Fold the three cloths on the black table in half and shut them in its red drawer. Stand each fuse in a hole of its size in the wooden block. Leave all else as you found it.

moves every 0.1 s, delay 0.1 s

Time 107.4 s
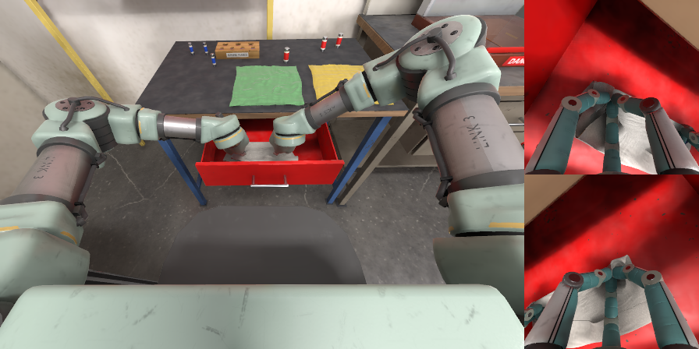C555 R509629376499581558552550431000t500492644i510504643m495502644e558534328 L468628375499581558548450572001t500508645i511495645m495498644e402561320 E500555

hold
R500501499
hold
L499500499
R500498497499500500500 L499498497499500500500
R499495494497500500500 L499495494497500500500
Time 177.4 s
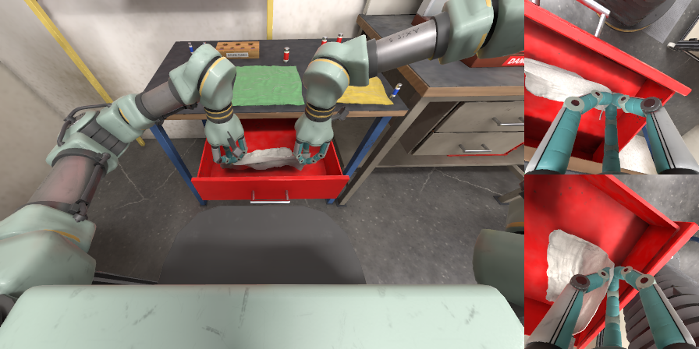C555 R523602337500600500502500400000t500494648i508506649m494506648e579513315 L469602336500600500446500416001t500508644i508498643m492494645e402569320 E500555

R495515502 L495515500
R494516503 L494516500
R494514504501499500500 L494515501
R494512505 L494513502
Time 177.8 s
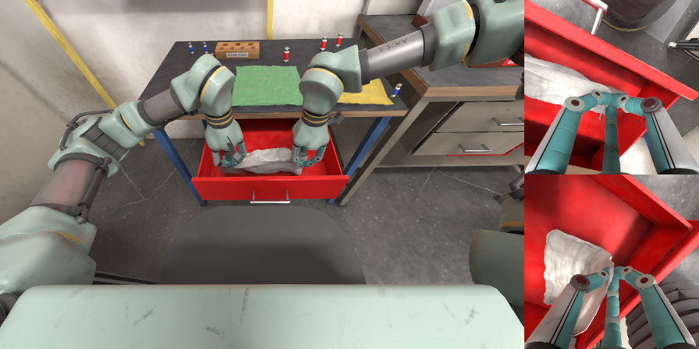C555 R522606338500600500502500400000t500494648i508506649m494506648e578516317 L468606336500600500446499416001t500508644i508498643m492494645e401572318 E500555

R494509507502499500500e504506501 L494510504
R494507510502499500500 L494509505
R494506514502499500500 L494508508
R494505516502498500500 L494507510
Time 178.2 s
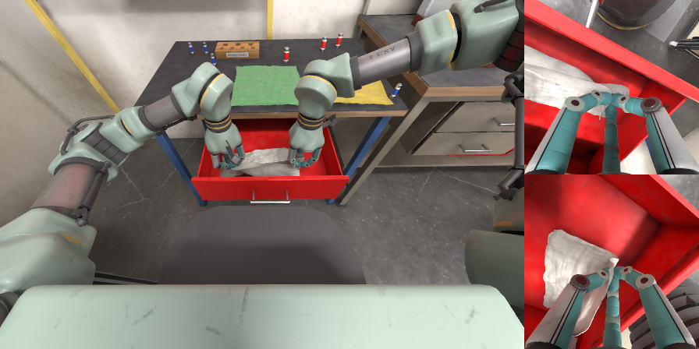C555 R520610340500600501503501400000t500494648i508506649m494506648e575517318 L467610337500600500446500416001t500508644i508498643m492494645e400574317 E500555

R495505517502498500500 L495506511
R495504518503498500500 L495506512
R495504518 L495507512
R495505517503499500500 L495507511
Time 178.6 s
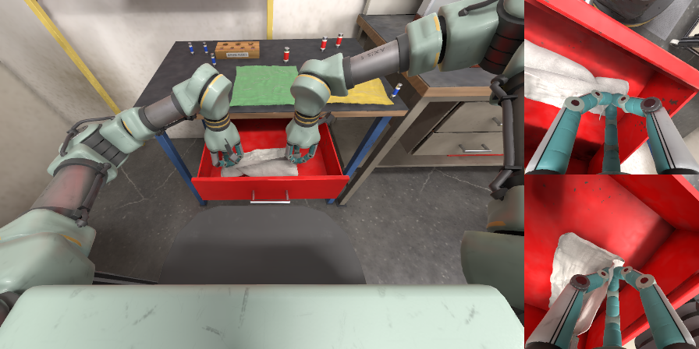C555 R519611346500600503505503400000t500494648i508506649m494506648e573519320 L465612341500600499446499416001t500508644i508498643m492494645e400575317 E500555

R495507516503499500500 L495508510
R495508514504498500500 L496509510
R496509513504498500500 L496510510
R496510513505498500500 L497511510
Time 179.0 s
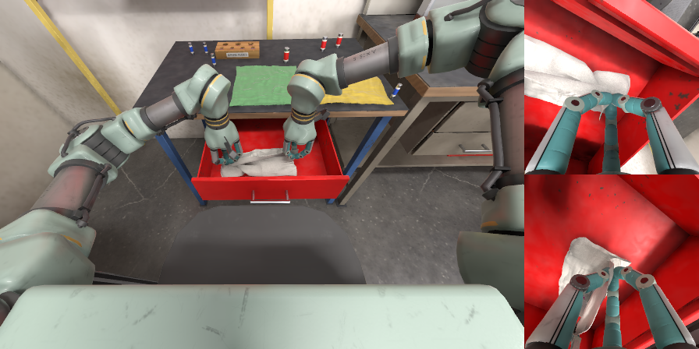C555 R518613351500600506507506400000t500494648i508506649m494506648e571521321 L464614345500600500446499416001t500508644i508498643m492494645e400575317 E500555

R497511513505499500500 L497511510
R496512512505498500500 L497511510
R497512512504498499500 L497511510
R497512512504498499500 L497512510
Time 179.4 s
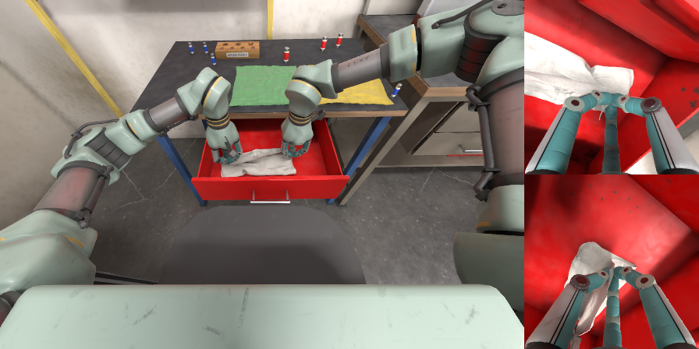C555 R516616356499599511509511401000t500494648i508506649m494506648e569523323 L463617348500600500446499416001t500508644i508498643m492494645e400577316 E500555

R497512512504498500500 L497512510
R497512512505498500500 L497511510
R497512512505499500500 L497511509
R497511513505499500500 L497511509
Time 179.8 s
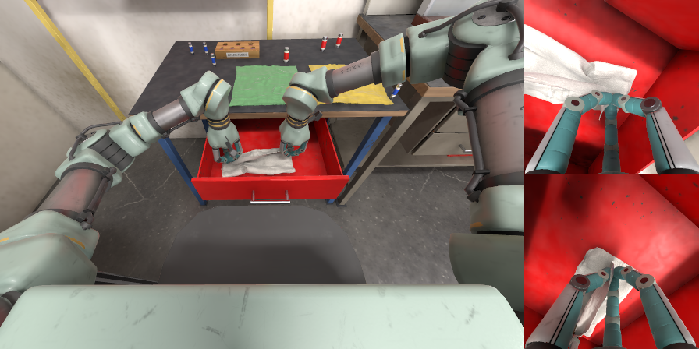C555 R516620360499599515511515402000t500494648i508506649m494506648e567526324 L463621352500600499446499416001t500508644i508498643m492494645e401578316 E500555

R497512512505499500500 L497511509
R497512512505499500500 L498511510
R497511511505499499500 L498510509
R498510511505499499500 L498509508
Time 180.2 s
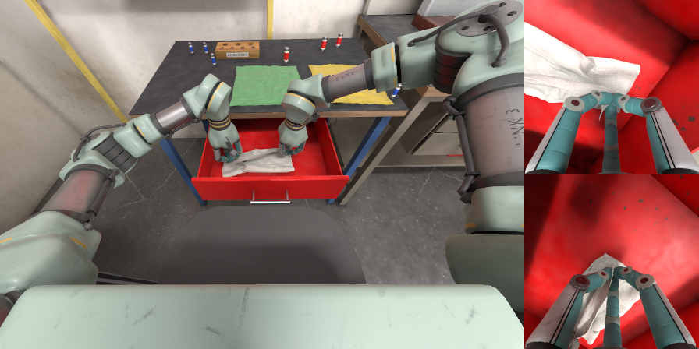C555 R515624364499598521512520403000t500495648i508506649m494506648e566529325 L462624355500600499446499416001t500508644i508498643m492494645e402579316 E500555

R498508508 L498508506
R499507506503500500500 L499506505
R499504504 L499504503
hold
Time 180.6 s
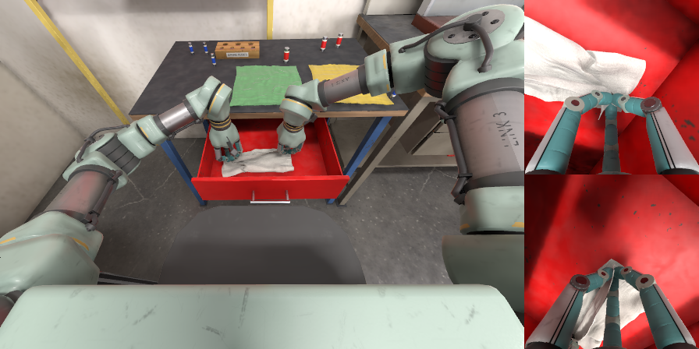C555 R514626367500597525513524404000t500495648i508507649m494506648e564531326 L462626358500600499446499416001t500508644i508498643m492494645e403580316 E500555

hold
hold
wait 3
R501500500 L499501500
hold
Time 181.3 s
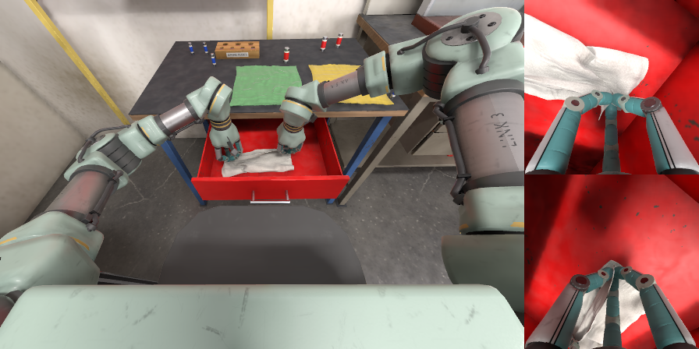C555 R514627368499597526513525404000t500495648i508507649m494506648e564531326 L462627358500600500446500416001t500508644i508498643m492494645e403581316 E500555

hold
hold
L499500499
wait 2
R499501500502500500500 L499501501501500500500
R499502502503500500500 L498502502502501500500
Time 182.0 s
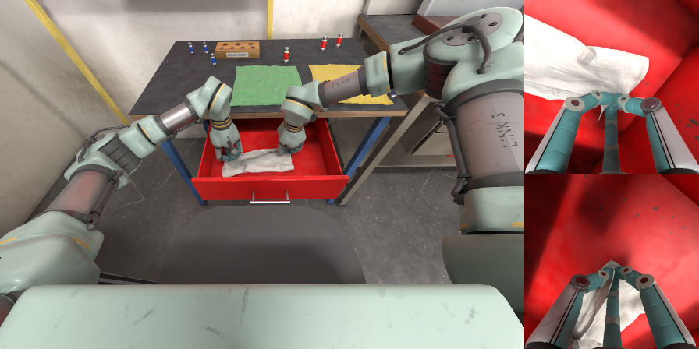C555 R515627368499597526513525404000t500495648i508507649m494506648e565531326 L462627358500600500446500416001t500508644i508498643m492494645e404581316 E500555

R499502503504500500500e512510499 L498502504503501499500
R500502504504500500500e513511499 L498502504504500499500
R500502504504500500500e513511499 L498502505504500499500
R500502503504500500500e513508498 L498502504503500500500
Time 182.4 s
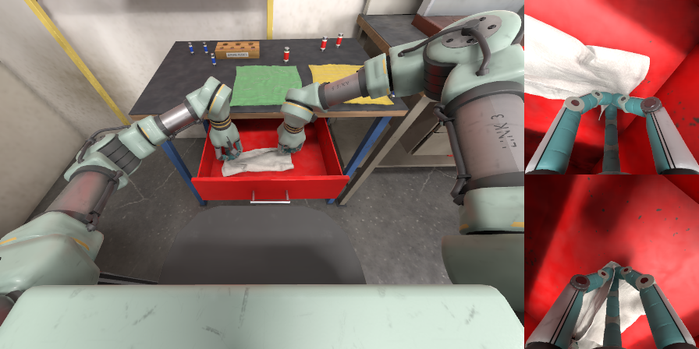C555 R515627370499596529513529405000t500495648i507507649m494506648e566533326 L462627360500600502446502416001t500508644i508498643m492494645e403581316 E500555

L498502502502500500500
R499501501502500500500 L498502501
R499501500
hold
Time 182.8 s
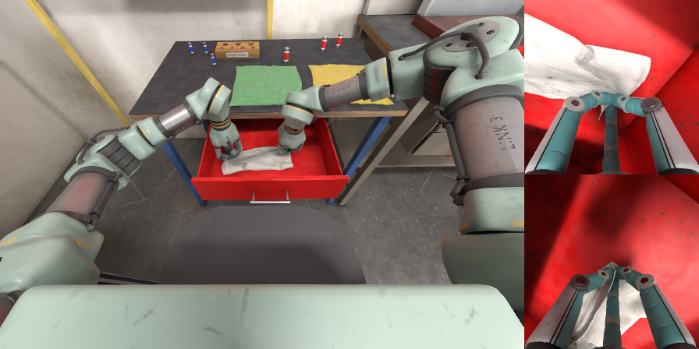C555 R515627371499595532513532406000t500495648i507507649m494506648e566534326 L461627361500600505446504416001t500508644i508498643m492494645e403582316 E500555

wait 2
Rt500516490i481487485m518487486 Lt500492496i488504494m512508492
Rt500504495i492493492m506494493 Lt500501499i498499498m503503497
Rt500489498i506501497m492502497 Lt500511502i508493502m492497501
Rt500484499i511505499m487504499 Lt500515502i512490503m488494502
